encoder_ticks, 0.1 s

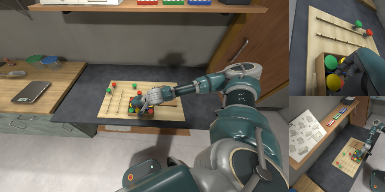R joints 85 60 -113 127 39 -43 53, 434 -103 55, 0 0 -100, 81 59 0, 18, tips 15 23 125, 15 69 125, 6 43 68, -10 41 60, -22 40 55. Torso joints 713. Base. Head -21 52. Camera 123 -31 608, 57 -22 -79, -36 -93 0
3011,2730,758,3496,2494,1561,2653,18,15,23,125,15,69,125,6,43,68,-10,41,60,-22,40,55,713,0,0,2048,1809,2639

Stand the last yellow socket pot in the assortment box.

3010,2729,757,3495,2494,1563,2651,4,15,27,124,15,64,125,6,43,68,-10,41,60,-21,40,55,713,0,0,2048,1809,2639
